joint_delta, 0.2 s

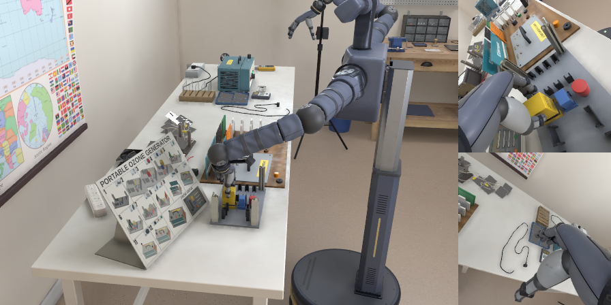R joints 41 123 -12 119 117 -69 19, 361 -410 441, 0 0 -100, 100 0 0, 96, tips 15 -12 123, 21 106 124, 4 106 125, -13 107 122, -28 104 102. L joints 75 78 -98 59 137 -80 -111, 423 554 71, -1 -1 -100, -16 99 -1, 28, tips 16 -26 124, 23 -69 125, 7 -69 125, -10 -43 56, -22 -42 51. Torso joints 822. Base. Camera -45 1949 909, 29 -86 -42, -95 -32 0

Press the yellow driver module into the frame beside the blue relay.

R502500499500500500500500 L498505500508500508498485t503472490i498515495m498514495r500500500l500500500 B500500500
